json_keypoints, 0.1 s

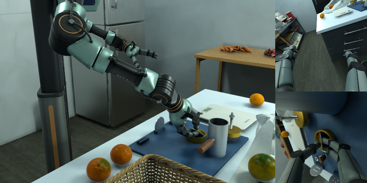R 415 -459 52, 56 32 -76, -66 -38 -65, 1, tips 0 -9 145, 12 9 147, -12 9 147. L 392 301 114, 68 -58 -44, -73 -58 -36, 126, tips 0 75 145, 12 -74 147, -12 -74 147. Base. Camera 91 -1343 510, 14 94 -33, 99 -15 -1
{"right": {"points": [347.6, -498.2, 143.6, 421.9, -455.4, 59.0, 408.1, -463.3, 45.5], "thumb": [0.0, -9.4, 145.3], "index": [11.5, 8.5, 146.7], "middle": [-11.5, 8.6, 146.8]}, "left": {"points": [310.4, 370.8, 167.1, 338.5, 258.4, 87.7, 445.4, 342.8, 140.4], "thumb": [0.0, 75.1, 145.4], "index": [11.5, -74.1, 146.5], "middle": [-11.5, -74.1, 146.5]}, "base": [0.0, 0.0, 0.000]}

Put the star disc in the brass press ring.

{"right": {"points": [348.1, -497.9, 143.6, 424.0, -454.1, 60.7, 406.8, -464.0, 43.8], "thumb": [0.0, -11.6, 145.4], "index": [11.5, 10.8, 146.8], "middle": [-11.5, 10.9, 146.8]}, "left": {"points": [310.6, 370.8, 167.0, 338.8, 258.3, 87.6, 445.7, 342.8, 140.4]}, "base": [0.0, 0.1, 0.000]}
